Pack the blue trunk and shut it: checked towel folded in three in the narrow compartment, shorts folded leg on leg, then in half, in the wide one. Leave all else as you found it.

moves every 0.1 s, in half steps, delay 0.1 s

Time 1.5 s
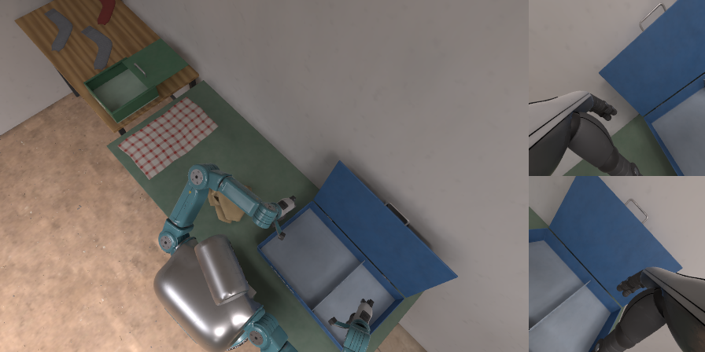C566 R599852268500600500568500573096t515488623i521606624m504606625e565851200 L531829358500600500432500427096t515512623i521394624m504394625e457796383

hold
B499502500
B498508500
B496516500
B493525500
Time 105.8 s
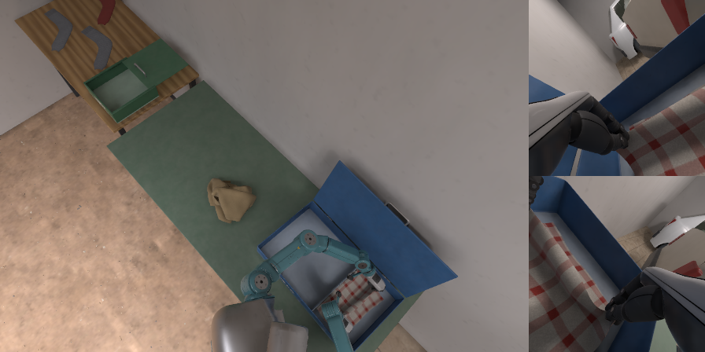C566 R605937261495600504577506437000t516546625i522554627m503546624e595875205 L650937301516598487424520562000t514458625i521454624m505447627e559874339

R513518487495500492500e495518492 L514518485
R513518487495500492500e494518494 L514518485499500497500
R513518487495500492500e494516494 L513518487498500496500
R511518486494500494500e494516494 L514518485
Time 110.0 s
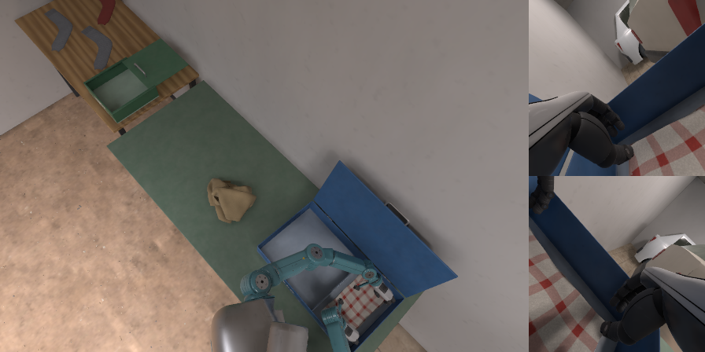C566 R613937251509599493578489439026t515526624i521568625m504568625e596878199 L659937290520597484425526560026t515474625i521432626m504433625e566875329

R502428504505488508500e528444484 L490430506505490508500
R505428503503484507500e527432486 L489428507503490507500
R506430501503482507500e527420486 L485430510503486507500
R507432500501480505500e524414484 L481430512503484507500
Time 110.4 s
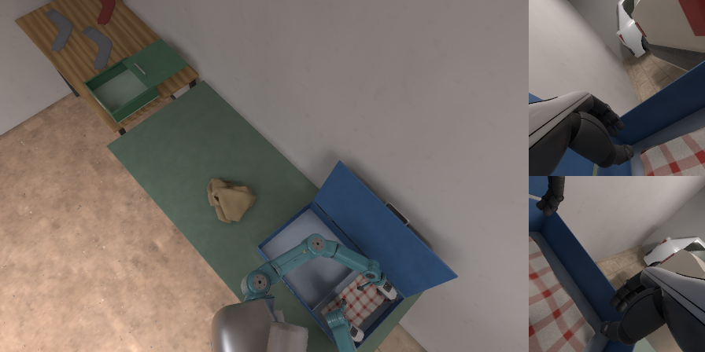C566 R614922252505600497585495447026t515526624i521568625m504568625e602863196 L657922292517598489419521555026t515474625i521432626m504433625e565862338

R508436498502478504500e517412482 L476434516503482507500
R511436497502476504500e513414478 L473436519502480508500
R512440495501476503500e509430473 L468440523502476508500e478442529
R515442495501474503500 L466444526502474508500e473448530
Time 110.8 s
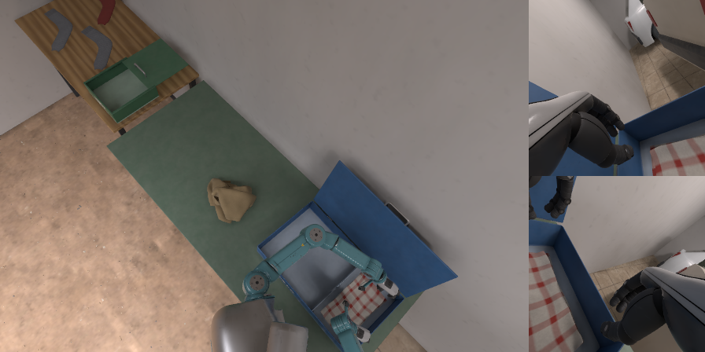C566 R616908252502600499592498462026t515526624i521568625m504568625e605846191 L651908295514599493411515544026t515474625i521432626m504433625e561849345

R516444493501472503500 L465444528501474505500e472454528
R517450491501472503500 L462450529501474505500
R517454491499474502500 L464454530501474505500
R516462493499476502500 L468462527501476505500
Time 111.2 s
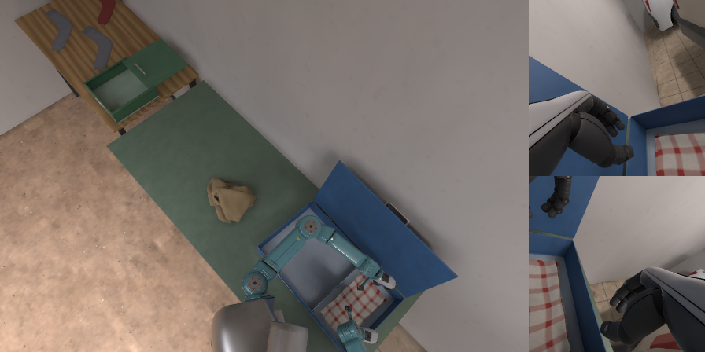C566 R619897250500600500598500481026t515526624i521568625m504568625e605839182 L643897302511599497404511526026t515474625i521432626m504433625e555841351

R513472494500480500500 L474472520501482503500
R510482494500486500500 L482482515501488503500
R504490498 L490490508
R501498498500498500500 L497496501499498502500
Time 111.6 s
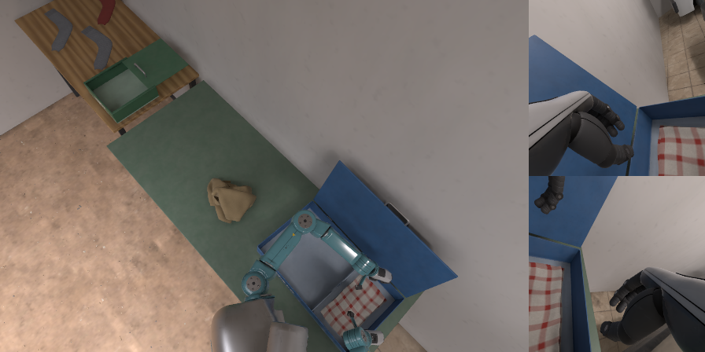C566 R622891249500600500600500494026t515526624i521568625m504568625e605836178 L638891306509600499401509514026t515474625i521432626m504433625e551838353

R500500500
L500502500500500500500
L500500500
R499500497t500496500i500504500m500504500 L497500501t500503500i500498500m500498500
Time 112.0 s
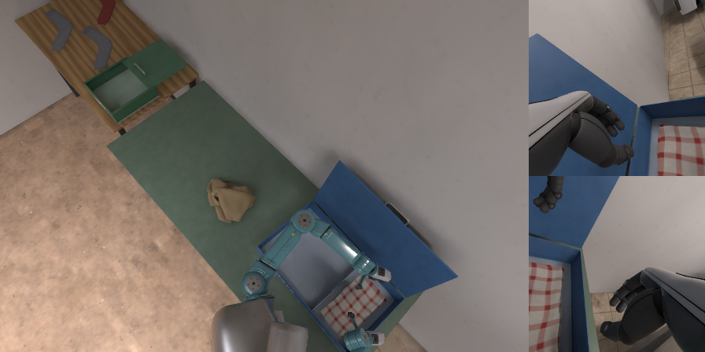C566 R622891249500600500600500495026t515526624i521568625m504568625e605836178 L638891306509600499401509514026t515474625i521432626m504433625e551838353

R498498485502496501500t500490500i500509500m500509500 L482496494500496500500t500508500i500492500m500492500
R496494467502494501500t500485500i500514500m500514500 L464492490501490503500t500513500i500487500m500487500
R492490447500490500500t500486500i500513500m500513500 L443488482500486504500t500515500i500486500m500485500
R488486435500486500500t500491500e491486425 L429486479500482504500e477486512
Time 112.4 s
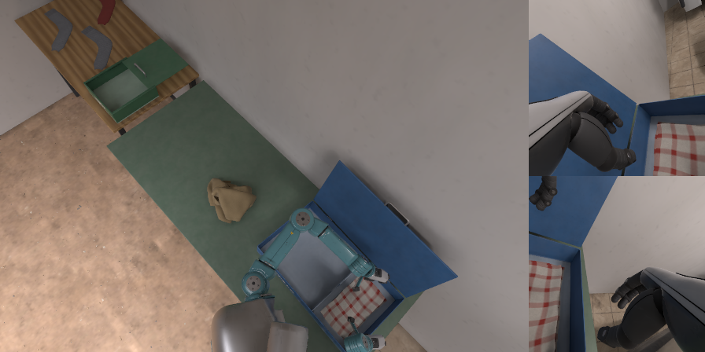C566 R621890242500600500600500499052t515513624i521580625m504581625e605836170 L631890304507600499401507508049t515485625i521421626m504421625e548837355

R488484430500486500500 L423486477500480504500e476478513
R489484428499486502500 L422486479500480504500
R489486428499486502500 L423486480500480507500i500499500
R488486430500484500500 L424484478500482507500
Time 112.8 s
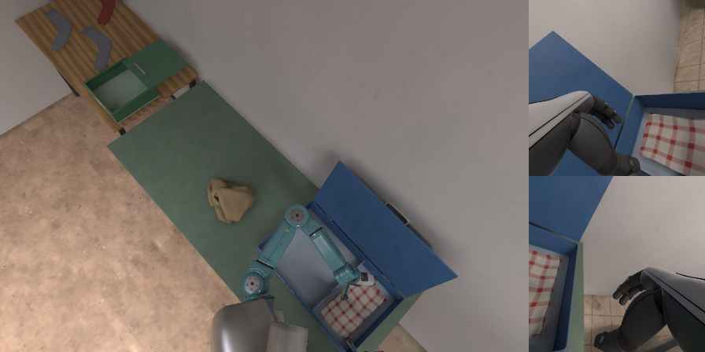C566 R618887227500600500600500510059t515509624i521584625m504584625e601834151 L614887300504600500400504493060t515491625i521416626m504416625e544834357

R489486433500486500500 L426486479500482507500
R490488438498488499500 L432488481499484506500
R493492454497490501500 L448490485500488504500
R496494467499494502500 L464494490500490504500
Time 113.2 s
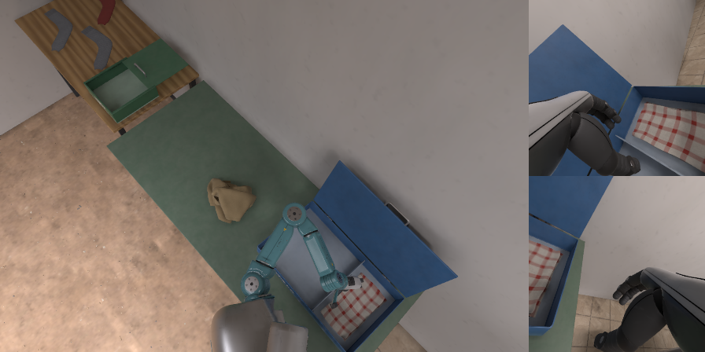C566 R615884214500600500598500519060t515509624i521584625m504584625e593835136 L600884296501600500402501482060t515491625i521416626m504416625e542832358

R499496483 L482498494
hold
hold
hold
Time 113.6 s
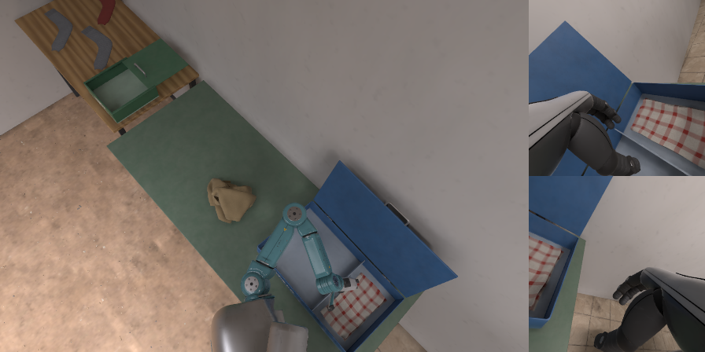C566 R615884212500600500598500520060t515509624i521584625m504584625e592836133 L598884295500600500402500479060t515491625i521416626m504416625e543831357

B499501501
B497505503
B494512506
B490518510
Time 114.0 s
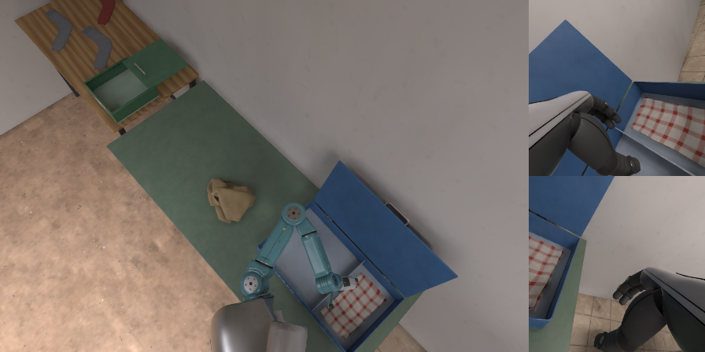C566 R614884215500600500598500521060t515509624i521584625m504584625e591836136 L596884298500600500402500478060t515491625i521416626m504416625e540831360

B486524514
B483529517
B480534519
B477538522
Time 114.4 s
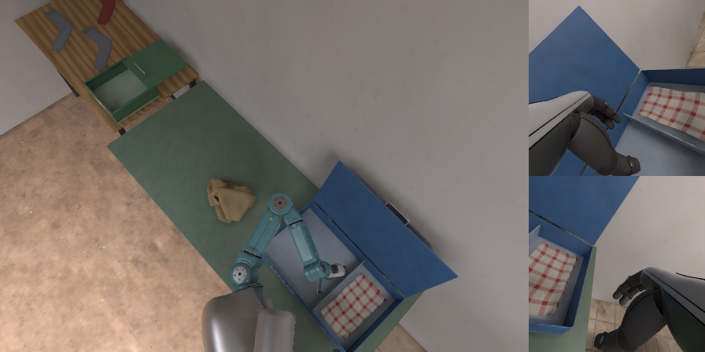C566 R605884231500600500597500526060t515509624i521584625m504584625e586835151 L582884313500600500404500474060t515491625i521416626m504416625e524831372

B475543525
B472547527
B470551529
B468553531
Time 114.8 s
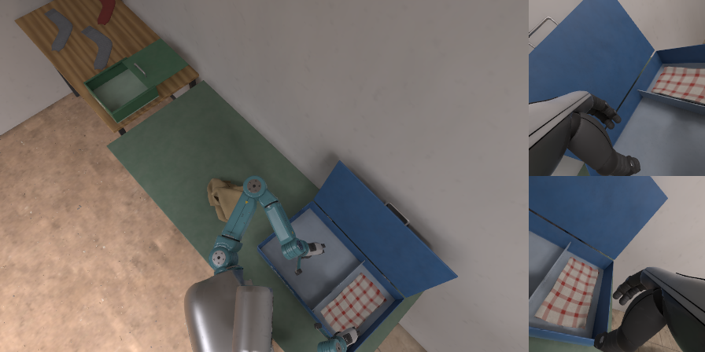C566 R588884257500600500594500534060t515509624i521584625m504584625e576835176 L559884337500600500406500466060t515491625i521416626m504416625e496831391

B466556532
B465558533
B464559535
B463560536
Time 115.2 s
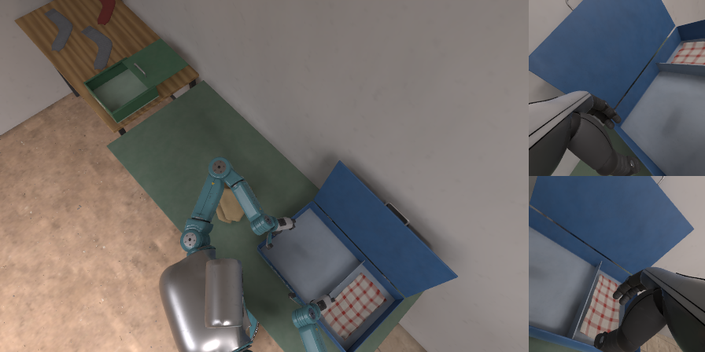C566 R564884287500600500590500543060t515509624i521584625m504584625e560835205 L527884363500600500410500456060t515491625i521416626m504416625e458831410

B463561535
B464561535
B464560535
B465558534
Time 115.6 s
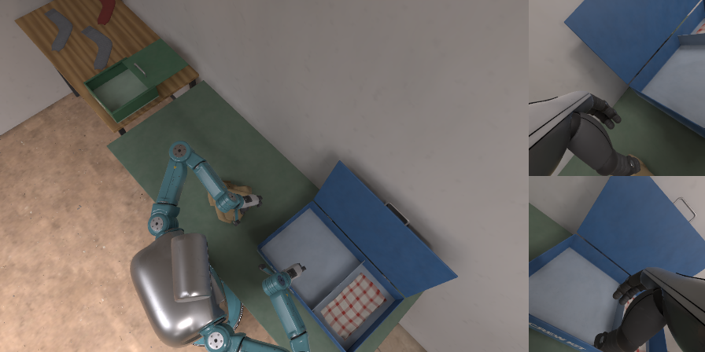C566 R535884316500600500585500553060t515509624i521584625m504584625e541835234 L490884388500600500415500447060t515491625i521416626m504416625e417831427

B466556532
B467553531
B469551529
B472547527
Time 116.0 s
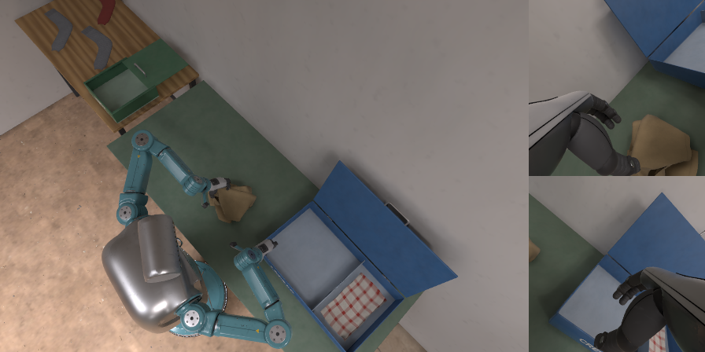C566 R507884338500600500579500561060t515509624i521584625m504584625e521835257 L455884405500600500421500439060t515491625i521416626m504416625e379831437

B475543525
B477539523
B480535520
B483529517
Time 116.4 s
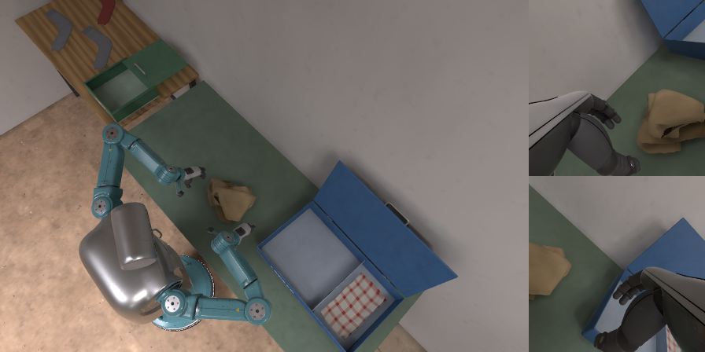C566 R485884353500600500575500566060t515509624i521584625m504584625e505835273 L429884417500600500426500433060t515491625i521416626m504416625e350831443

B486524514
B489518510
B493512507
B497506504
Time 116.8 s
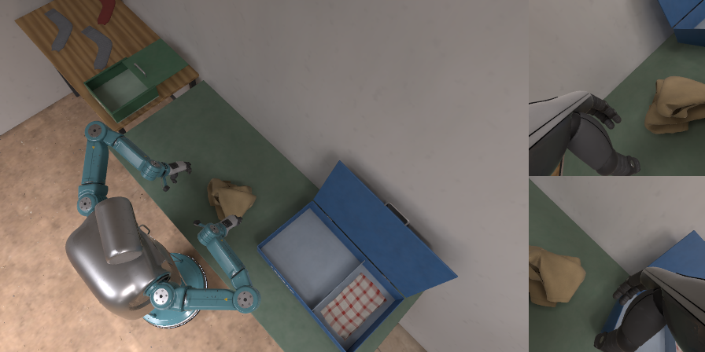C566 R474884360500600500572500569060t515509624i521584625m504584625e497835280 L416884421500600500428500431060t515491625i521416626m504416625e337831445

hold
hold
hold
hold
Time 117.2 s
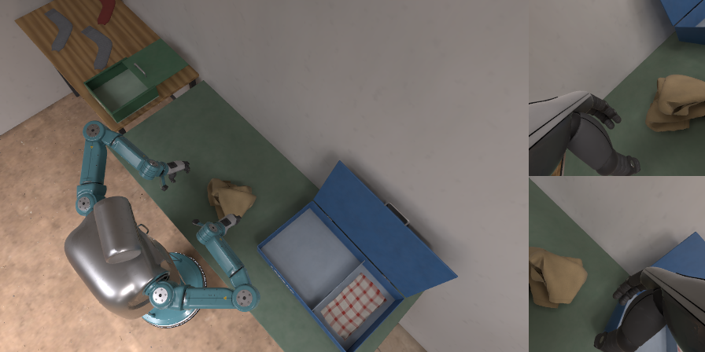C566 R475884360500600500572500569060t515509624i521584625m504584625e497835281 L416884421500600500428500431060t515491625i521416626m504416625e336831445

hold
hold
hold
R507510511500494500500t500505500i500495500m500495500
R516520524500486500500t501509500m500498500
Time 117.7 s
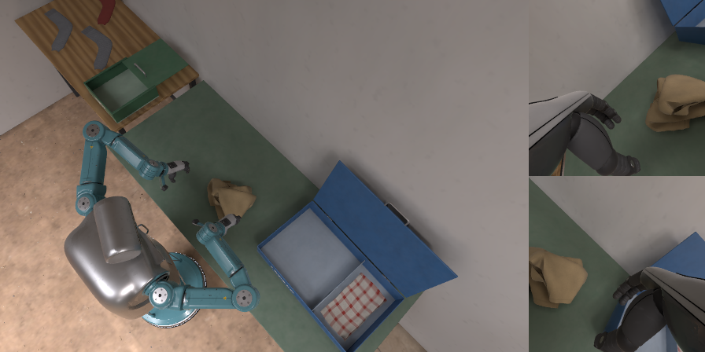C566 R475884360500600500572500570059t515509624i521584625m504584625e497836281 L416884421500600500428500431060t515491625i521416626m504416625e336831445

R525532536500478500500t500503500i500498500
R530542543500474500500t500504500i500497500m500499500
R531548546500474500500t501513498i500491499m500494499
R528550547503474499500t500501500i500498500m500499500
